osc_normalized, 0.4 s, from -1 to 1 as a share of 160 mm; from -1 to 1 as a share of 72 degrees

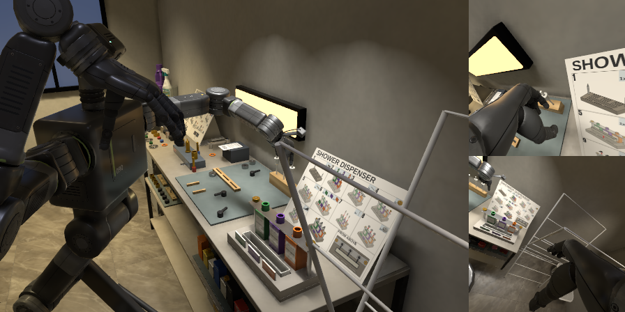R 322 -343 548, 0 0 -100, 89 45 0, 96, tips 15 -12 123, 21 106 124, 4 106 125, -13 107 122, -28 104 102. L 520 405 197, 14 6 -99, -19 -98 -9, 24, tips 15 -18 124, 15 -71 126, 6 -44 75, -10 -40 66, -21 -39 59. Base. Camera 596 -845 736, -21 90 -37, 98 22 -2

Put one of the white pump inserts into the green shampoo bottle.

[-0.001, 0.002, 0.001, 0.000, 0.000, 0.000, -1.00, 0.000, 0.000, 0.000, 0.000, 0.000, 0.000, 0.000, 0.000, 0.000, 0.000, 0.000, 0.000, 0.000, 0.000, 0.000, 0.011, 0.420, 0.012, -0.004, -0.020, 0.094, 0.71, 0.001, -0.037, 0.000, 0.002, 0.031, 0.001, 0.000, 0.000, 0.000, 0.000, 0.000, 0.000, 0.000, 0.000, 0.000, 0.000, 0.000, 0.000]
